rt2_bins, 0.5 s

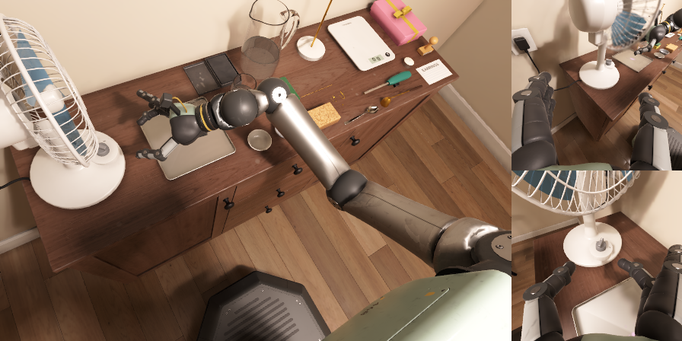R 640 113 121, 35 80 -48, 92 -39 1, 64, tips 0 -42 145, 23 100 131, 0 40 146, -23 97 134. L 502 474 203, 68 -63 -38, -69 -73 -1, 126, tips 0 76 145, 23 -74 147, 0 -74 147, -23 -74 147. Camera 265 159 754, 27 -33 -90, -50 -85 17

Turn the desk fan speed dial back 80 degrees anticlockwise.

0 124 123 133 128 128 129 121 128 128 128 128 129 127 128 128 128 128 128 128 128 128 128 128 128 128 0 128 128 128 128 128 128 128 128 128 128 128 128
